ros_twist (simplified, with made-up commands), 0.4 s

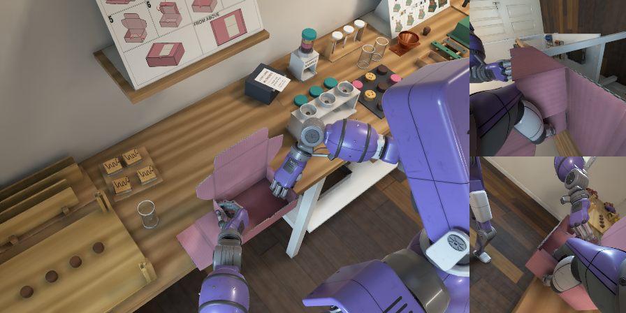R 437 -91 35, 1 -11 -99, -13 98 -11, 4, tips 16 49 121, 21 69 124, 5 67 124, -12 66 121. L 496 122 39, 90 0 -43, 4 99 9, 0, tips 15 -35 124, 21 -47 125, 3 -46 124, -12 -45 121. Base. Camera 25 455 1121, 46 -36 -81, -60 -80 2

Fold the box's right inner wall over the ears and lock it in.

right_twist: {linear: {x: 0.001, y: -0.004, z: -0.016}, angular: {x: 0.12, y: -0.01, z: 0.00}}
right_gripper: {position: 0.000}
right_thumb: {thumb_x: -0.004, thumb_y: -0.022, thumb_z: 0.017}
right_index: {index_x: -0.001, index_y: 0.014, index_z: 0.006}
right_middle: {middle_x: 0.000, middle_y: 0.006, middle_z: 0.002}
right_ring: {ring_x: 0.000, ring_y: 0.009, ring_z: 0.002}
left_twist: {linear: {x: 0.000, y: 0.000, z: 0.000}, angular: {x: 0.00, y: 0.00, z: 0.00}}
left_gripper: {position: 0.000}
left_thumb: {thumb_x: 0.000, thumb_y: 0.000, thumb_z: 0.000}
left_index: {index_x: 0.000, index_y: 0.000, index_z: 0.000}
left_middle: {middle_x: 0.000, middle_y: 0.000, middle_z: 0.000}
left_ring: {ring_x: 0.000, ring_y: 0.000, ring_z: 0.000}
cmd_vel: {linear: {x: 0.000, y: 0.000}, angular: {z: 0.000}}
